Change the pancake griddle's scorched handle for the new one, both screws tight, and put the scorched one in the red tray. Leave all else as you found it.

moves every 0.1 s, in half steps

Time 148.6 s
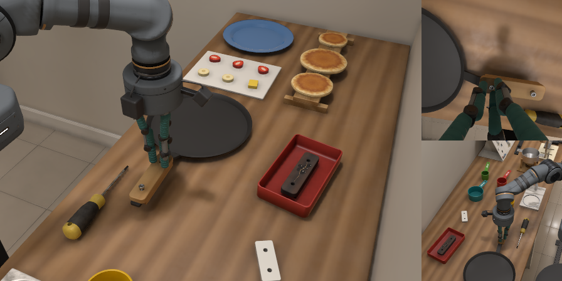C541 R477646409500600500551500414017e425562381

R500498500500392500500
R499500498499392498500e502488499
R500500500499394498500
R498500501498394501500
R500500500498392501500
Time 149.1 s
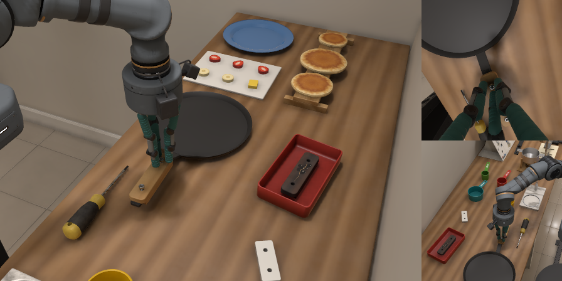C541 R476645409500600500600500507017e426557381

R502500499500392500500
R500500500500394500500e501490497
R500500500499394498500
R500500500499394498500
R500500500500394500500
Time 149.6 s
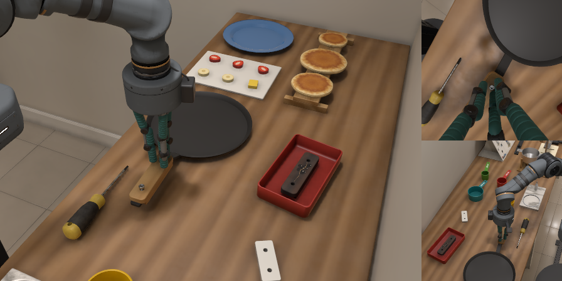C541 R477645409500600500556500583017e427553381

R500500500498394501500
R500500500498392501500e504492500
R500500500500392500500
R500500500500394500500
R500500500500394500500
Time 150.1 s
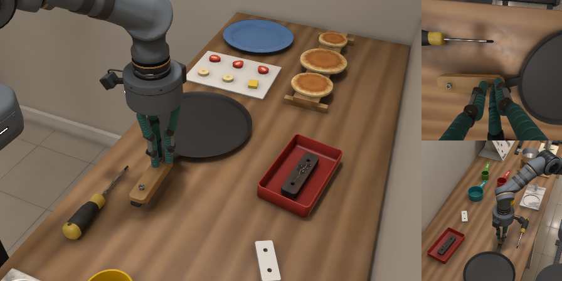C541 R476645409500600500451500587017e429550381

R500500500499394498500
R500500500497394499500e503494503
R500498500498392501500
R500500500498392501500
R500502500500394500500
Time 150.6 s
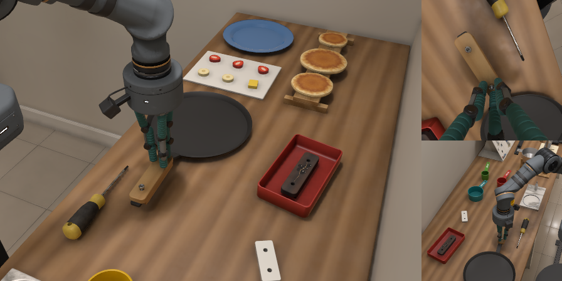C541 R477645409500600500400500505017e430547381

R500500500499394498500e503494501
R500498500499394498500
R500500500498394501500
R500502500498392501500
R500500500499392498500e503494501
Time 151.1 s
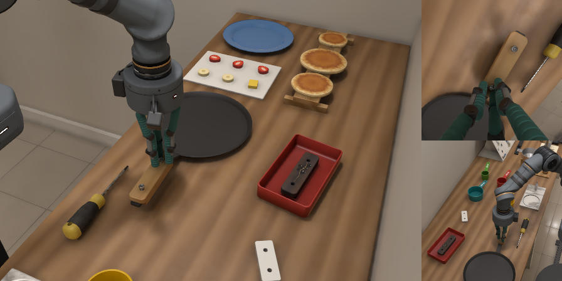C541 R477645409500600500434500425017e432544381

R500498500499394498500
R500500500498402501500
R503500501498438501500
R500500500500478500500
hold
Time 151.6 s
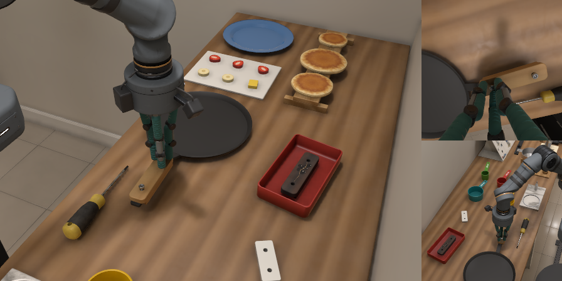C541 R477645409500600500507500400017e432543381

hold
R500502500500500500490
R503502501
hold
hold
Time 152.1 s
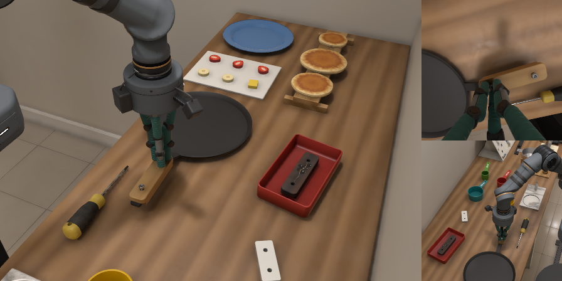C541 R477645409500600500507500400010e432543381

hold
hold
R500498500500508500496
R500498500500546500500
R500500500500586500500e493510498
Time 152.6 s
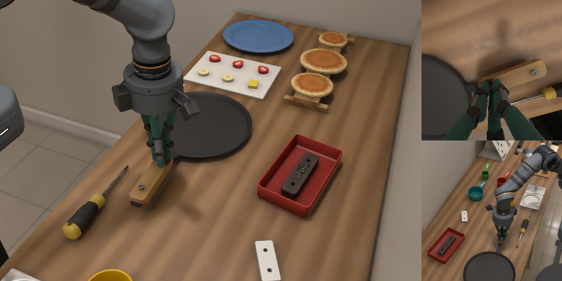C541 R477645409500600500492500400010e432543381

R500498500500604500500
R500498500502608499500
R500498500502608499500
R500498500503608501500e497510497
R500498500503608501500
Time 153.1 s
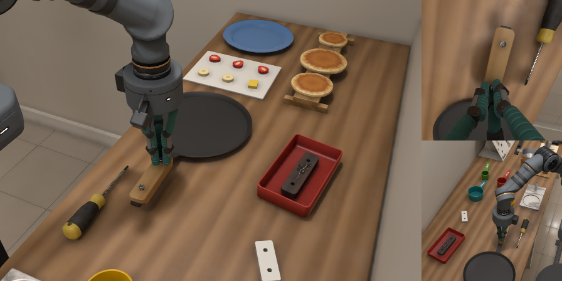C541 R477646409500600500412500453010e431546381

R500498500502608499500
R500498500500608500500e491514499
R500498500501608502500
R500498500502608499500
R500498500502610499500
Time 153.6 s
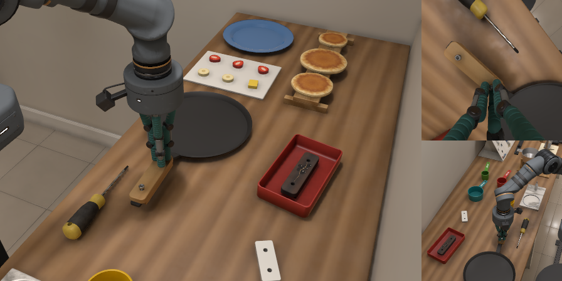C541 R477646409500600500409500541010e430549381

R500498500502610499500
R500498500500608500500
R500498500503608501500e495514498
R500498500502608499500
R500498500502608499500
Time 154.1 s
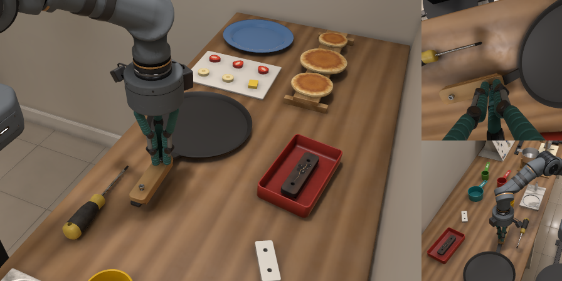C541 R477646409500600500488500599010e428552381

R500498500500608500500
R500498500500608500500e494516502
R500498500500608500500
R500498500502608499500
R500498500502608499500
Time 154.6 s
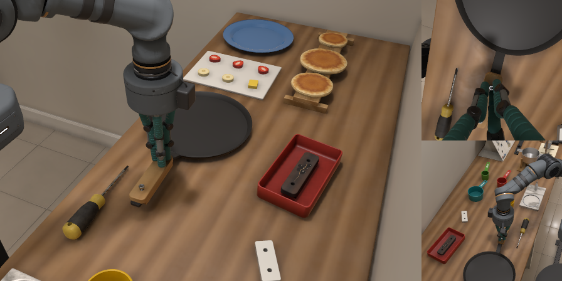C541 R477646409500600500578500562010e427555381

R500498500500608500500e492518501
R500498500500608500500
R499498498502608499500
R499498498502608499500
R500498500501610502500
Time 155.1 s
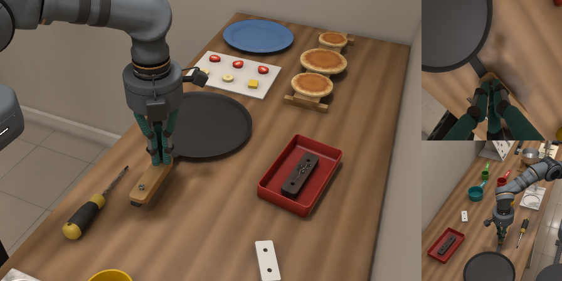C541 R477646409501600500590500456010e425559381

R500498500501610502500e496518501
R499498498500608500500
R499498498500600500500
R499498498500562500500
R499498498500522500500
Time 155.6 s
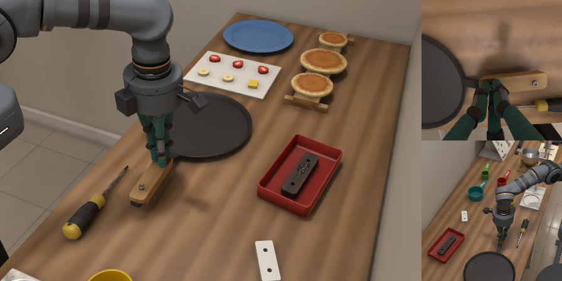C541 R477646409500600500524500403010e425563382

hold
hold
R500498500500500500510
R499498498500500500507
hold
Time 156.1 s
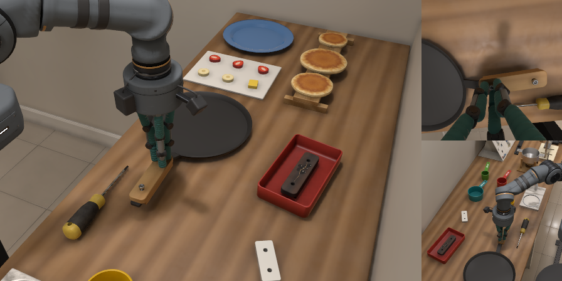C541 R477645409500600500521500402015e425563382

hold
R499502503500492500500
R501502502500454500500
R501500502500414500500e504490499
R500500500500394500500
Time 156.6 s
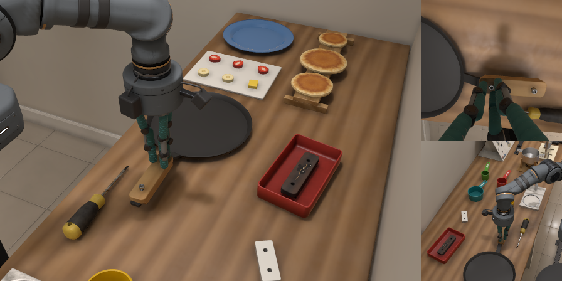C541 R477646409500600500552500415017e425562382

R500498500500392500500
R500498500497392499500
R500500500499392498500e502486499
R500500500500392500500
R499498498500392500500
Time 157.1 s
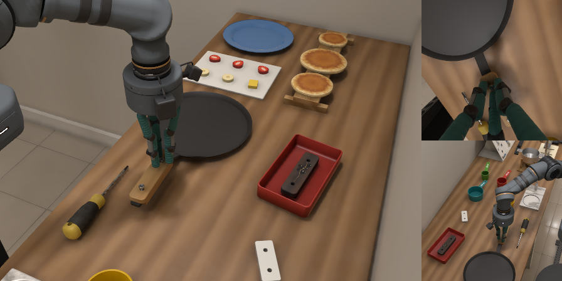C541 R477646409500600500599500490017e426557381

R500500500500392500500
R500500500497392499500e505490502
R500500500499392498500
R500500500500392500500
R500500500500392500500
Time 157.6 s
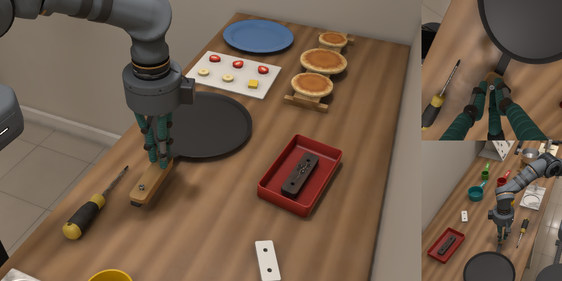C541 R477645409500600500552500585017e428553381

R500500500498392501500e504490500
R500500500498392501500
R500500500500392500500
R500500500500392500500
R500498500499392498500e503490501
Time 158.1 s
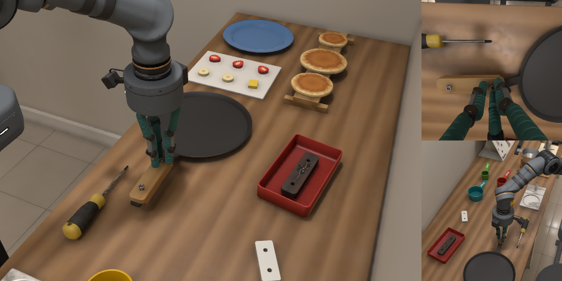C541 R477646409500600500464500593017e429550381

R500498500499392498500
R498500501498392501500
R502502499498392501500
R502500499500392500500e504494499
R500500500499392498500
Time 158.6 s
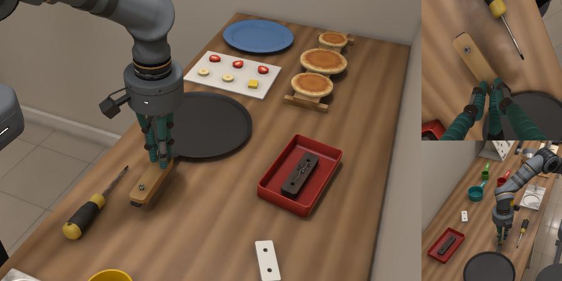C541 R477646409500600500400500508017e430547381

R498498501499392498500
R500500500498392501500
R502502499498392501500
R500500500499392498500e501498502
R498498501499392498500
